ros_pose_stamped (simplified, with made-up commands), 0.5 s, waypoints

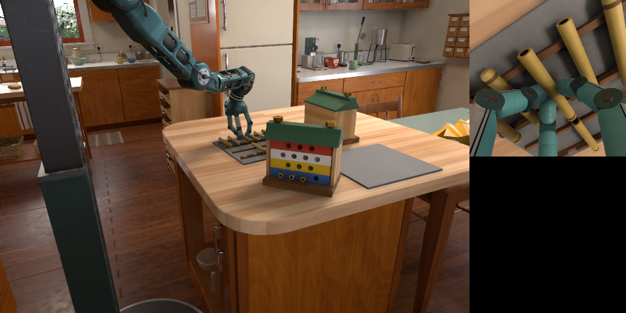R 521 236 946, 12 -18 -98, 54 -82 22, 9, tips 0 -9 150, 17 10 154, -8 4 149. Base. Camera -23 -971 1377, 36 86 -37, 92 -40 -3
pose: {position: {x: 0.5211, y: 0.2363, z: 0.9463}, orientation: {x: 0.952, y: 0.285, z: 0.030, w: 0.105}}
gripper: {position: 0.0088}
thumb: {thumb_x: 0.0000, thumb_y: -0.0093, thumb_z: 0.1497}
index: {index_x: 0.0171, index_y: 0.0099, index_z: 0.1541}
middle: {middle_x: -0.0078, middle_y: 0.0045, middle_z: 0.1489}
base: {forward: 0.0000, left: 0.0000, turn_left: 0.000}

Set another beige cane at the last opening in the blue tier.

pose: {position: {x: 0.5060, y: 0.2131, z: 0.9766}, orientation: {x: 0.939, y: 0.321, z: 0.067, w: 0.100}}
gripper: {position: 0.0000}
thumb: {thumb_x: 0.0000, thumb_y: -0.0015, thumb_z: 0.1456}
index: {index_x: -0.0048, index_y: -0.0027, index_z: 0.1423}
middle: {middle_x: 0.0015, middle_y: -0.0008, middle_z: 0.1429}
